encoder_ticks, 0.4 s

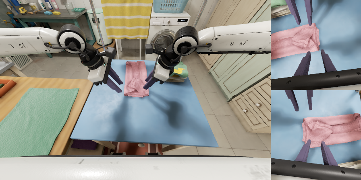R joints 109 37 -110 111 -84 56 -3, 468 -61 869, 20 32 -93, 95 -28 11, 38. L joints 105 44 -103 114 -80 62 -25, 441 81 877, 12 -36 -93, -99 2 -14, 38. Torso joints 267. Base. Head 0 52. Camera 145 0 1228, 61 0 -79, 0 -100 0
3293,2466,798,3308,1096,2684,2015,38,3241,2548,878,3340,1142,2748,1759,38,267,0,0,2048,2049,2641

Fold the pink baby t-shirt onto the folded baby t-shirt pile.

3282,2501,803,3370,1097,2684,1897,38,3227,2493,866,3331,1110,2726,1810,38,266,0,0,2048,2049,2640
